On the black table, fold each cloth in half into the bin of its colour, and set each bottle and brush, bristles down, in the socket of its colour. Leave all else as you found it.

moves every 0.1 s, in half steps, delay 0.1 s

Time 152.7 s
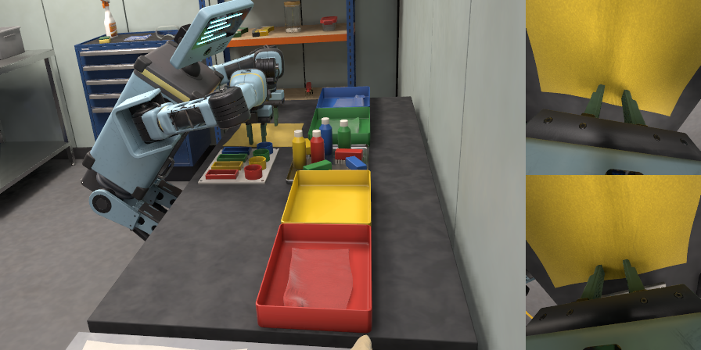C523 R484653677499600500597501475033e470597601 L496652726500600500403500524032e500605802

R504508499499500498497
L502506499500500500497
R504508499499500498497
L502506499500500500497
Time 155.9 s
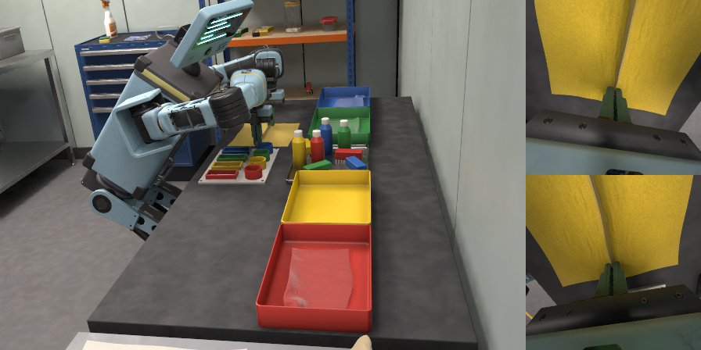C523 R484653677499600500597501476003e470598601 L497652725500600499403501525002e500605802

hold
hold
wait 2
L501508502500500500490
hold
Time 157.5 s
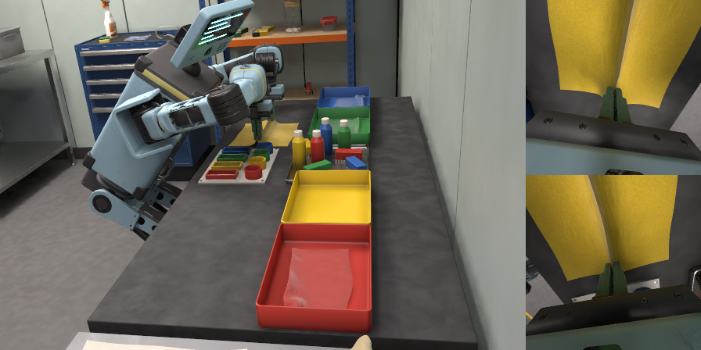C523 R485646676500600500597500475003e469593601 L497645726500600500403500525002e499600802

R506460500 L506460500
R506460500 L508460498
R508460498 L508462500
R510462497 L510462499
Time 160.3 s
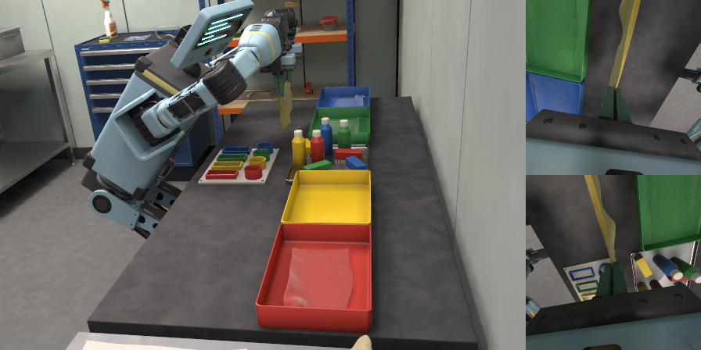C523 R506611670500600500598500482003e468581607 L515610720500600500402500518002e498585788

B500491500
B499488500
B499486500
B500484500
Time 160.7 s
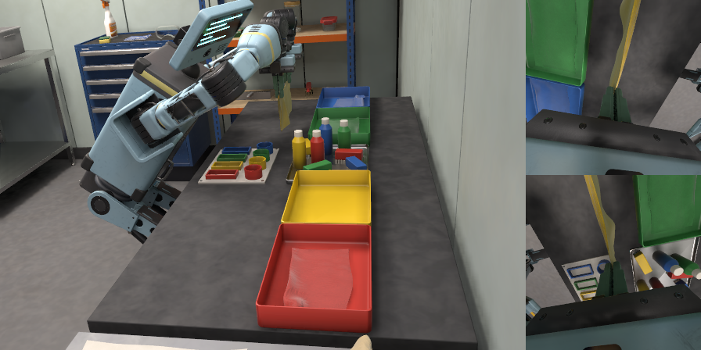C523 R505611665500600500598500482003e467581602 L514610715500600500402500518002e497585783

B500481500
L502500499 B499479500
B499477500
B499476500
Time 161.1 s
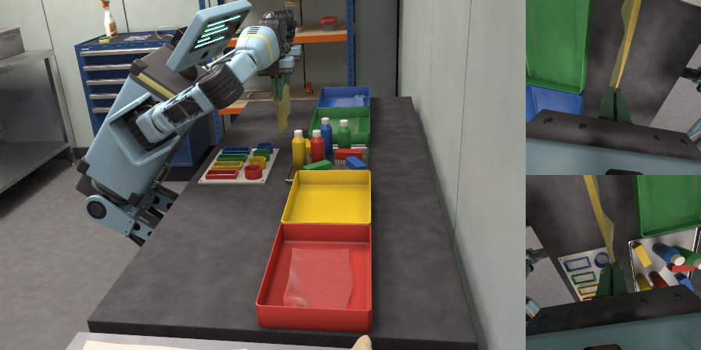C523 R504611657500600500598500482003e465581593 L513610707500600500402500518002e495585774

B500474501
B500472501
B499470500
B499469500
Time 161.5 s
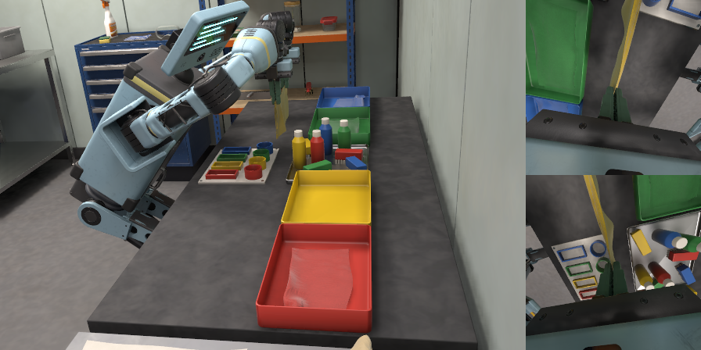C523 R502611647500600500598500483003e464581585 L511610697500600500402500518002e493585765

B499467500
B499466500
B499465500
B499464500
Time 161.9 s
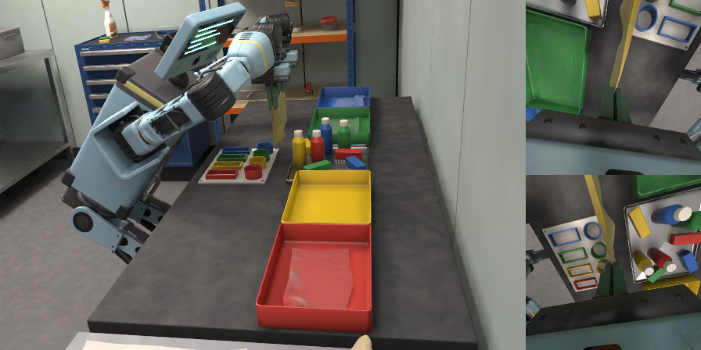C523 R500611633500600500598500483003e461581571 L509610683500600500402500518002e491585751

B499462500
B499461501
B499461501
B499461500
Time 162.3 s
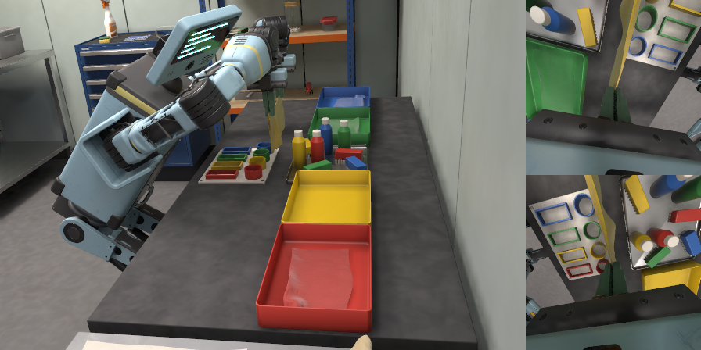C523 R496611614500600500598500483003e458581550 L505610664500600500402500518002e487585731

B499461500
B499461500
B499460500
B499460500
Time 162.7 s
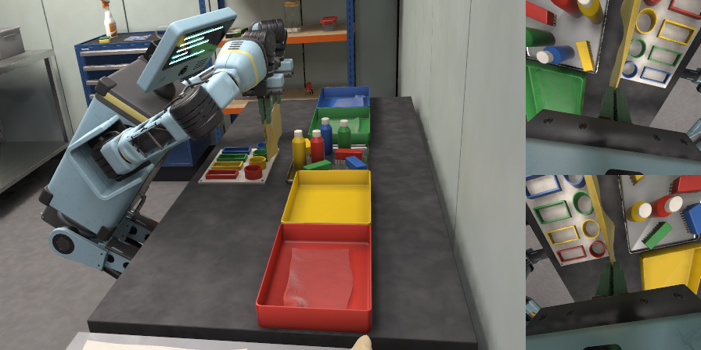C523 R493611597500600500598500483003e455581533 L502610647500600500402500518002e484585714

B499461500
B499461501
B499461501
B499462500
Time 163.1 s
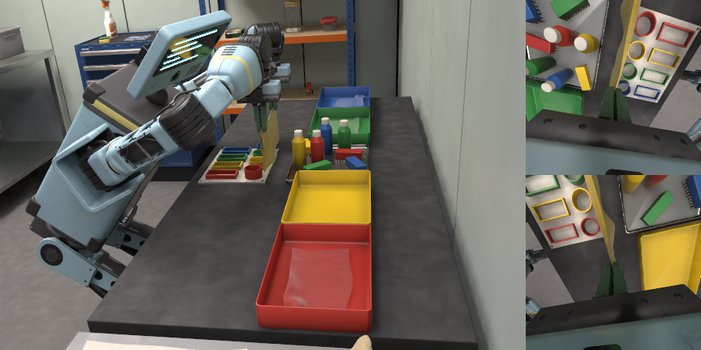C523 R490611581500600500599500483003e452581516 L499610630500600500402500517002e481585697

B499463500
B499464500
B499465500
B499467500
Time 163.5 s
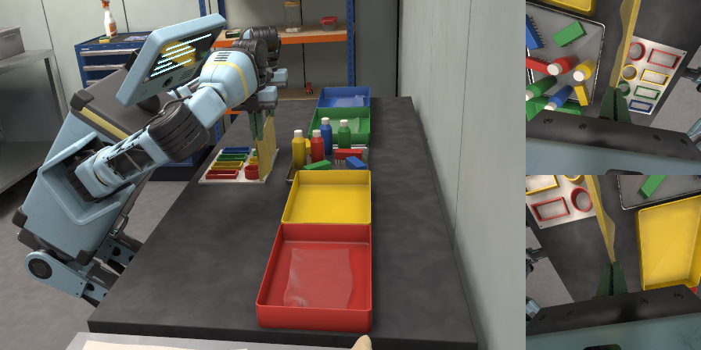C523 R488611564500600500599500483003e449581500 L496610614500600500402500517002e478585681

B499468500
B499469500
B499471500
B499472501
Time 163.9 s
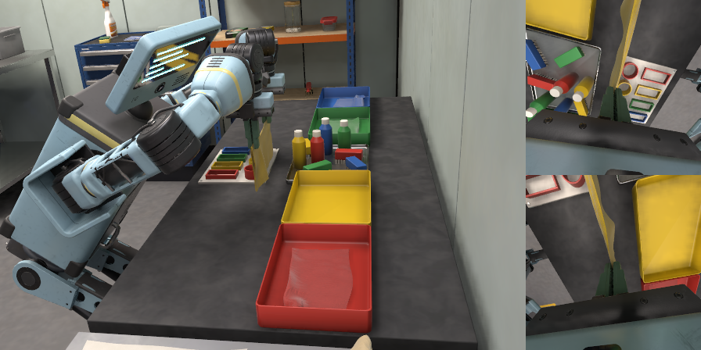C523 R485611552500600500599500483003e447581490 L494610602500600500402500517002e476585671

B499474501
B499476500
B500478500
B500480500
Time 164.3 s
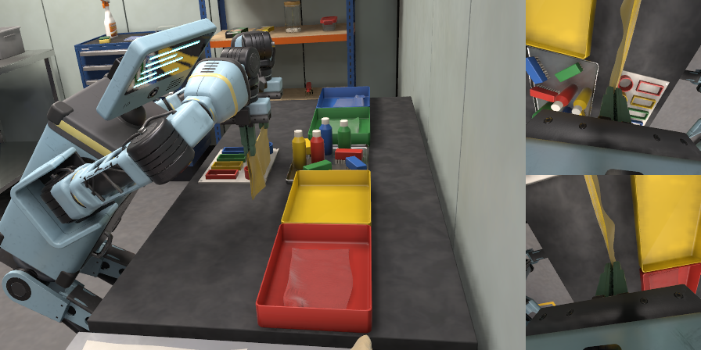C523 R483611540500600500599500483003e445581476 L492610590500600500402500517002e474585657

B500482500
B499485500
B499487500
B500489500
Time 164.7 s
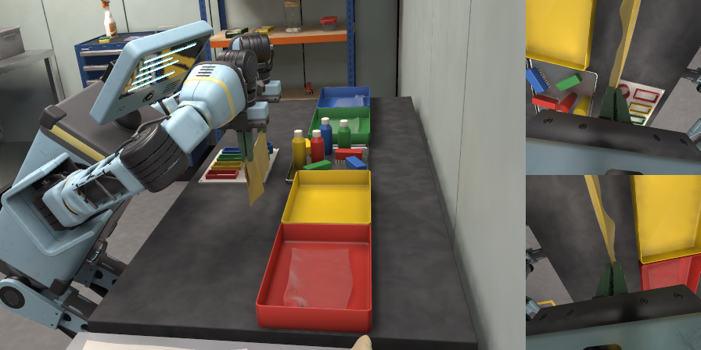C523 R482611532500600500599500483003e444581469 L491610582500600500402500517002e473585650

B500491500
B500494500
B500496500
hold
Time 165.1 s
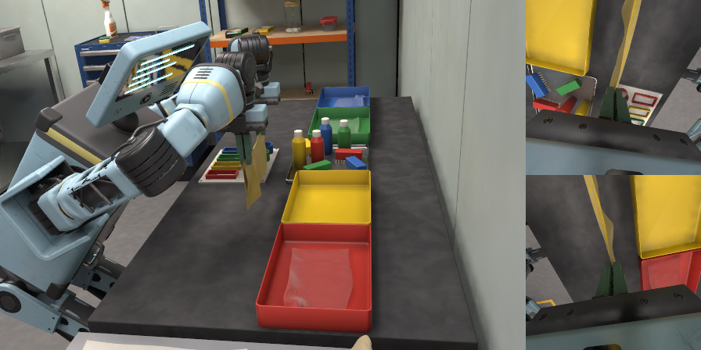C523 R481612529500600500599500483003e444581467 L490610579500600500402500517002e472585647

hold
hold
hold
hold
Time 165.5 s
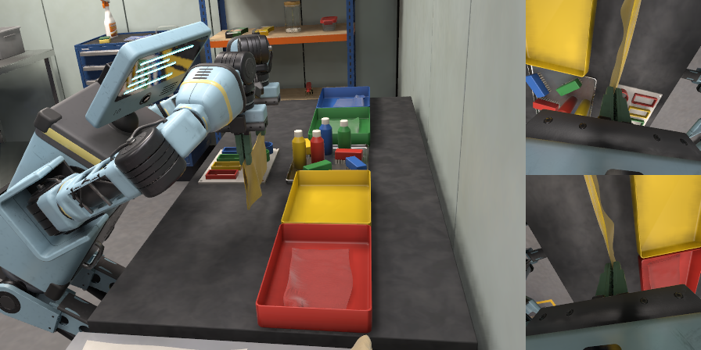C523 R481611529500600500599500483003e443581466 L490610579500600500402500517002e472585647

hold
R500500500 L500500500
hold
R503502497 L504502499
R507506496 L507506496
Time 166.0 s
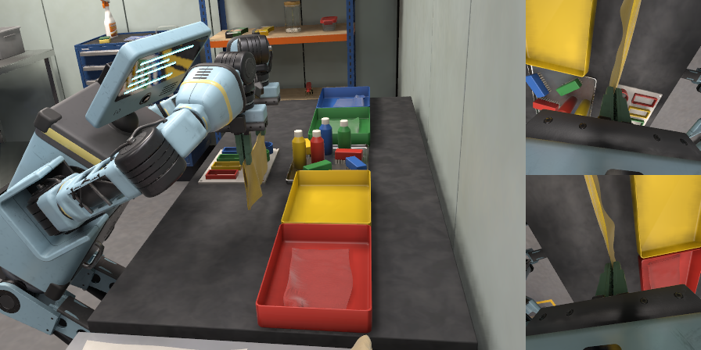C523 R481611529500600500599500483003e443581466 L490610579500600500402500517002e472585647

R512514492 L514514492
R518518489 L520518488500502500500
R525522485500502500500 L525522487
R529526486 L530526487
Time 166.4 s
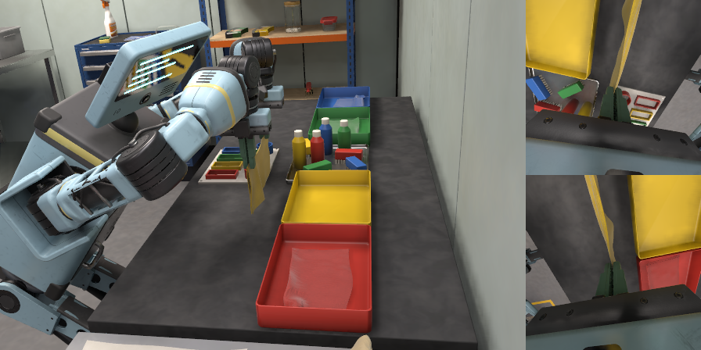C523 R485615527500600500599500483003e444584466 L494613577500600500402500518002e474587644

R530528487 L532528489
R530528489 L533528491
R531528491500502500500 L533530491
R533528493 L533530493
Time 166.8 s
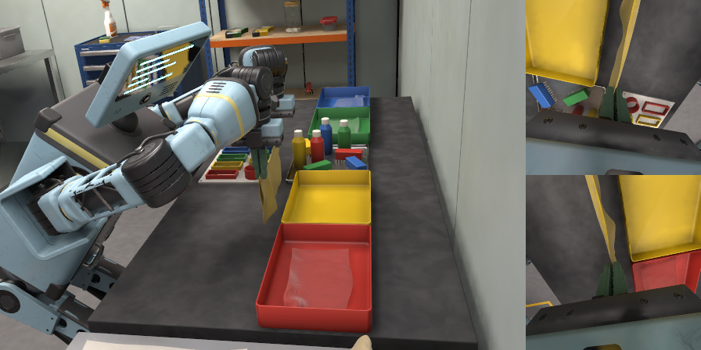C523 R491621524500600500598500482003e446588466 L501619574500600500402500518002e476591641

R536526494 L534526495
R536524494498500499500 L536524494499502498500
R538520493 L538520493e501504489
R541518490499500496500 L540518493501500496500
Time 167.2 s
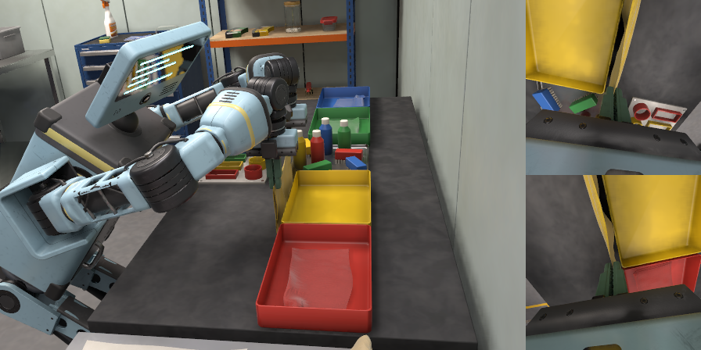C523 R498626523500600500598500481003e448590467 L507624573500600500402500519002e477593639

R541516490 L540516493
R542514492499500496500 L540516493499500496500
R542516492498500494500 L542516494498500494500
R540518493 L542518492
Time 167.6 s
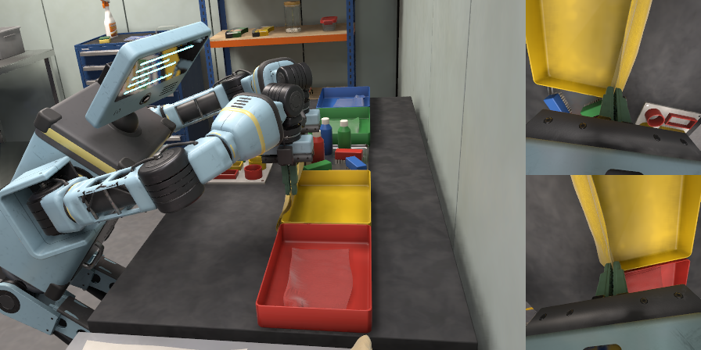C523 R507629521502600499598498481003e451592471 L516628571502600499402502519002e477594635

R539520491499500496500 L540520493501500496500
R539520491498500494500 L540522493500500494500
R538522493498500494500 L538522493498500494500
R538522493500500494500 L538522493498500494500
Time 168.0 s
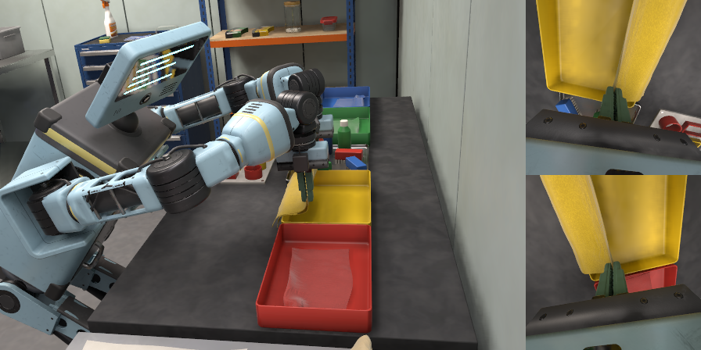C523 R516634520506600499598494481003e453595474 L525632569506600499402506519002e478597630

R539524491498500494500 L538524493498500494500
R537524492498500494500 L536526494500500494500
R536526494498500494500 L536528494500500494500
R534528495498500494500 L534526495498500494500
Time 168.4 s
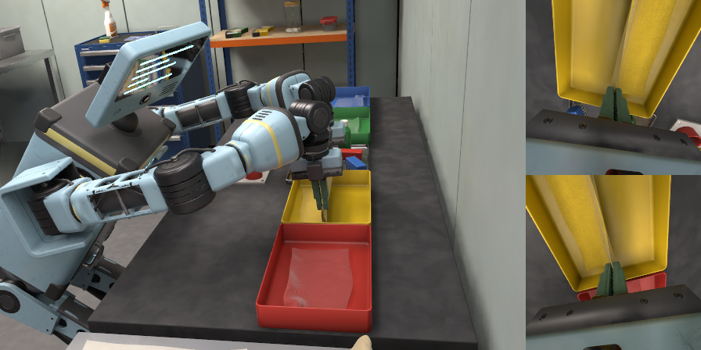C523 R524639518510600498598490481003e455598478 L533638568510600498402510519002e479600625

R533528493498500494500 L533528493498500494500
R535528492500500494500 L533528493500500494500
R531526493498500494500 L532526495500500494500
R527522494498500494500 L528524496498500494500
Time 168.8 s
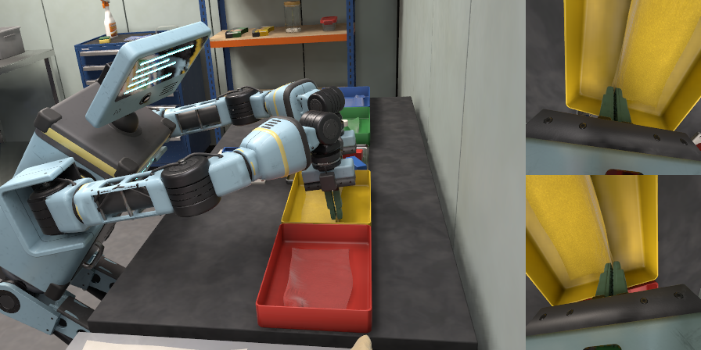C523 R532645517514599498597486481003e457601481 L541644566514599497403514519002e479603620

R522518496 L522518496
R516514498499500496500 L515512496499500496500
R508506498 L508506498
R502502499 L502504501
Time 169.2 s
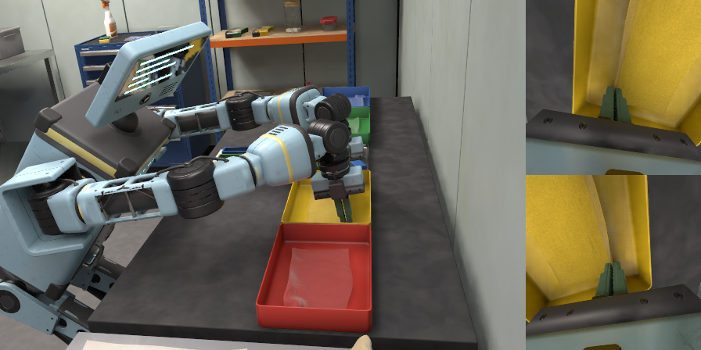C523 R537650516517599497597483482003e459604484 L546648565517599496403517519002e479606617

hold
hold
R502490499499500498500 L500494500499500498500e500490506
R502480499498500494500 L502484499500500494500
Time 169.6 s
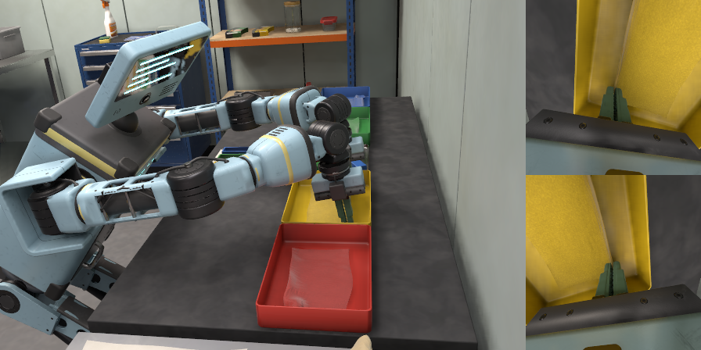C523 R537650516517598497597482482003e459604484 L546648565518598496403518519002e479605617

R502468499499500488500 L504470499499498490500
R504460499498500486500e489472482 L502460499496500487500
R504456499496500487500 L502456499496500485500
R502456499496500485500 L504456501498500484500
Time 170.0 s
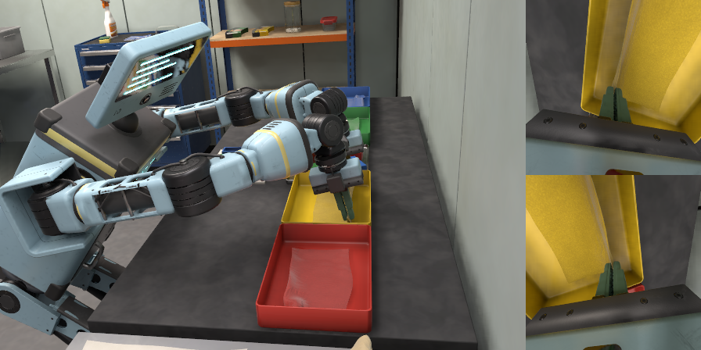C523 R538642516526596495595474482003e457598481 L547641565526596495405526518002e479601622

R504458499498500486500 L506458498498500486500
R506460498498500486500 L506458498498500486500
R506458498498500486500 L506458498498500486500
R508458498497500488500 L508458500497500488500
